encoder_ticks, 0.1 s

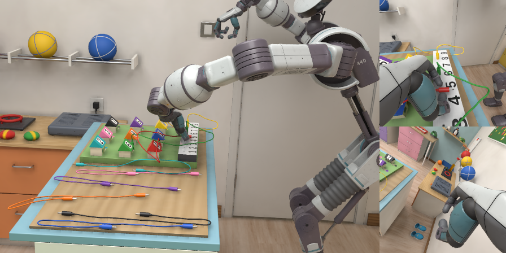R joints 151 95 -90 128 87 -86 34, 522 -457 402, 0 0 -100, 100 0 0, 8, tips 24 38 133, 27 78 136, 8 54 93. L joints -51 130 55 92 149 -57 -57, 638 201 64, -47 -12 -88, -23 97 -1, 9, tips 25 -37 133, 26 -80 135, 9 -54 93. Torso joints 401. Base. Camera 457 2134 688, 8 -96 -28, -99 -10 5
3767,3125,1028,3504,3042,1075,2430,8,24,38,133,27,78,136,8,54,93,1466,3524,2674,3097,3744,1396,1395,9,25,-37,133,26,-80,135,9,-54,93,401,0,0,2048

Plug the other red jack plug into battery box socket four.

3767,3124,1028,3503,3042,1075,2430,8,24,39,133,27,78,136,8,54,92,1464,3523,2674,3096,3745,1398,1395,7,24,-40,134,26,-77,136,9,-54,93,401,0,0,2048
